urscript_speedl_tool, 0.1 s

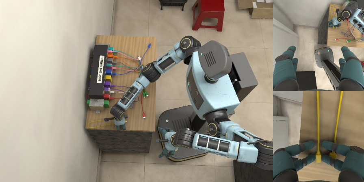R -123 1643 489, 0 100 0, -18 0 98, 14, tips 19 -15 109, 19 15 109, -19 14 108, -19 -15 109. L 118 1282 281, -33 93 14, -1 -15 99, 112, tips 19 66 131, 19 -66 131, -19 -66 131, -19 66 131. Base. Camera 2435, -1 92 40, 100 1 0

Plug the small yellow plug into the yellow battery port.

speedl(in_tool([-0.004, 0.004, 0.007, 0.00, 0.00, 0.00]), a=5) # right
rq_move(223) # right
set_thumb([0.000, 0.000, 0.000]) # right
set_index([0.000, 0.000, 0.000]) # right
set_middle([0.000, 0.000, 0.000]) # right
set_ring([0.000, 0.000, 0.000]) # right
speedl(in_tool([0.000, 0.000, 0.000, 0.00, 0.00, 0.00]), a=5) # left
rq_move(0) # left
set_thumb([0.000, 0.000, 0.000]) # left
set_index([0.000, 0.000, 0.000]) # left
set_middle([0.000, 0.000, 0.000]) # left
set_ring([0.000, 0.000, 0.000]) # left
set_base([0.000, 0.000, 0.00])
